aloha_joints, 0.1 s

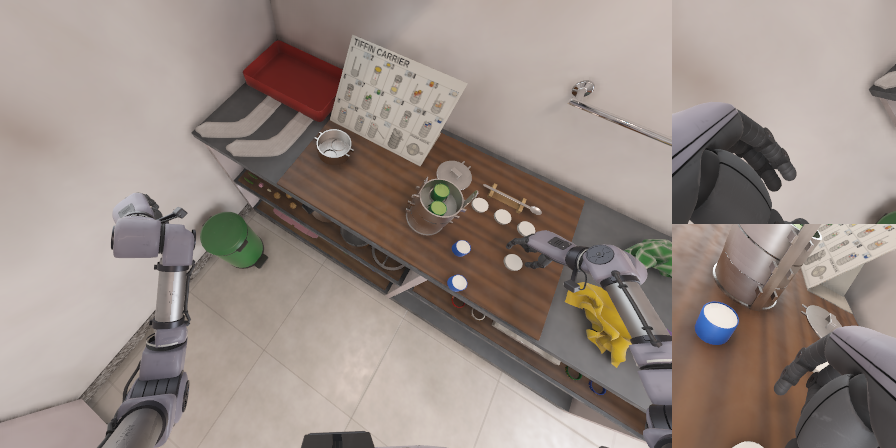R joints -10 59 80 91 -48 -53, 396 -574 91, 1 1 -100, 87 49 2, 36, tips 15 11 124, 24 81 126, 5 44 74, -11 40 66, -27 38 59. L joints 3 21 110 -16 -76 47, 499 460 235, 19 17 -97, -71 -65 -26, 32, tips 15 -23 124, 23 -71 125, 5 -71 125, -13 -71 121, -33 -71 109. Torso joints 569. Base. Camera 216 -2 856, 36 -1 -93, -3 -100 0
[0.059, 0.366, 1.916, -0.274, -1.329, 0.824, 0.34, 0.015, -0.023, 0.124, 0.023, -0.071, 0.125, 0.005, -0.071, 0.125, -0.013, -0.071, 0.121, -0.033, -0.071, 0.109, -0.177, 1.026, 1.399, 1.596, -0.832, -0.932, 0.38, 0.015, 0.011, 0.124, 0.024, 0.081, 0.126, 0.005, 0.044, 0.074, -0.011, 0.040, 0.066, -0.027, 0.038, 0.059, 0.569, 0.000, 0.000, 0.000]

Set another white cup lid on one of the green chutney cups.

[0.059, 0.366, 1.915, -0.274, -1.328, 0.823, 0.33, 0.015, -0.023, 0.124, 0.023, -0.071, 0.125, 0.005, -0.070, 0.125, -0.013, -0.071, 0.121, -0.033, -0.072, 0.109, -0.145, 1.009, 1.295, 1.620, -0.823, -0.971, 0.38, 0.015, 0.011, 0.124, 0.024, 0.081, 0.126, 0.005, 0.044, 0.073, -0.011, 0.040, 0.066, -0.027, 0.038, 0.059, 0.569, 0.000, 0.000, 0.000]
